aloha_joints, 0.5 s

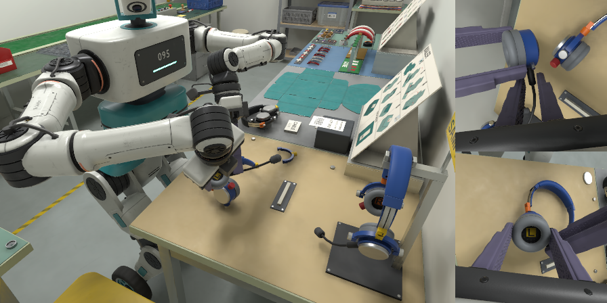R joints 87 50 -80 87 -56 94 49, 434 -178 152, -32 49 -81, 22 87 44, 60. L joints 90 10 -84 104 -114 73 -45, 460 -128 147, 39 -41 -83, -51 66 -56, 20. Torso joints 284. Base. Camera 746 -636 592, -43 71 -56, 86 52 -1
[1.567, 0.176, -1.463, 1.808, -1.995, 1.275, -0.790, 0.16, 1.525, 0.873, -1.398, 1.513, -0.983, 1.642, 0.847, 0.47, 0.284, 0.000, 0.000, 0.000]

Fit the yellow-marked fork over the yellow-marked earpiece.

[1.595, 0.360, -1.415, 1.882, -1.851, 1.322, -0.923, 0.78, 1.523, 0.874, -1.396, 1.515, -0.984, 1.641, 0.841, 0.34, 0.284, 0.000, 0.000, 0.000]
